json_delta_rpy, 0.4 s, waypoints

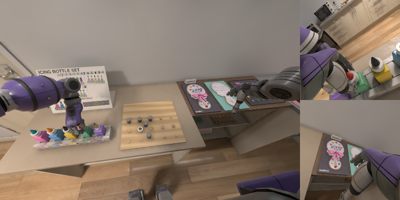R 332 -450 1062, 0 0 -100, 88 -48 0, 96, tips 15 -12 123, 21 106 124, 4 106 125, -13 107 122. L 378 307 940, 0 0 -100, 100 3 0, 28, tips 15 -23 125, 24 -67 125, 6 -66 125, -10 -43 56. Base. Camera 85 -12 1429, 65 -10 -75, -15 -99 0

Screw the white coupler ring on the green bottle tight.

{"right": {"position": {"x": 0.1, "y": 0.1, "z": 0.2}, "rotation": {"roll": 0.1, "pitch": 0.1, "yaw": 0.7}, "thumb": {"thumb_x": 0.0, "thumb_y": 0.1, "thumb_z": 0.0}}, "left": {"position": {"x": -0.5, "y": 0.8, "z": 0.7}, "rotation": {"roll": 0.1, "pitch": -0.1, "yaw": 22.8}, "grip": 0.36, "thumb": {"thumb_x": -0.3, "thumb_y": 3.9, "thumb_z": 0.1}, "index": {"index_x": 0.0, "index_y": -3.9, "index_z": -0.1}, "middle": {"middle_x": 0.0, "middle_y": -4.4, "middle_z": 0.1}, "ring": {"ring_x": 0.0, "ring_y": 0.9, "ring_z": -0.1}}, "base": {"forward": -0.2, "left": 0.3, "turn_left": 0.0}}
